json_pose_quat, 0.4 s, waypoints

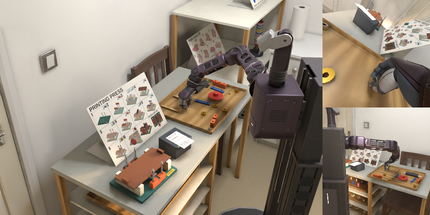R 377 -465 36, 0 0 -100, 71 71 -1, 11, tips 12 27 104, 20 51 105, 5 49 105, -8 33 51, -18 34 46. Base. Camera 435 1246 1153, 4 -83 -55, -100 -5 0
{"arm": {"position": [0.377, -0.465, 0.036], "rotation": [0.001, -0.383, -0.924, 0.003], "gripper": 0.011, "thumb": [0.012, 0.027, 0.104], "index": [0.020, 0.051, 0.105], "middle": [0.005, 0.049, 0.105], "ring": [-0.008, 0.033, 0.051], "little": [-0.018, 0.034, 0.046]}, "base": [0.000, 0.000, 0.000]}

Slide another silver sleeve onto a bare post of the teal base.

{"arm": {"position": [0.394, -0.398, 0.095], "rotation": [0.001, -0.383, -0.924, -0.002], "gripper": 0.000, "thumb": [0.013, 0.036, 0.102], "index": [0.019, 0.046, 0.103], "middle": [0.005, 0.046, 0.103], "ring": [-0.008, 0.034, 0.049], "little": [-0.018, 0.035, 0.043]}}
